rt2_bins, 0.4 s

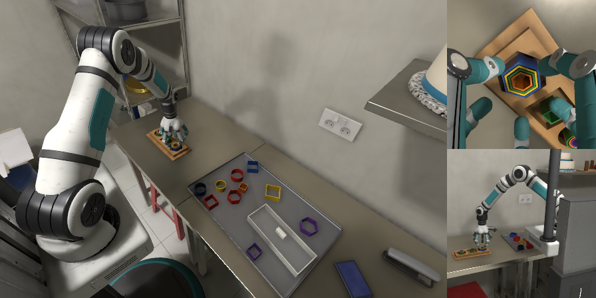R 503 388 872, 0 0 -100, 0 100 0, 64, tips 0 -40 147, 38 -13 146, 24 32 146, -23 33 146, -40 -13 147. Base. Camera 140 -377 1595, 49 54 -69, 76 -65 3

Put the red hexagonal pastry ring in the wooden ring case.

0 129 106 158 128 128 75 152 128 128 128 128 128 128 128 128 128 128 128 128 129 129 128 128 128 128
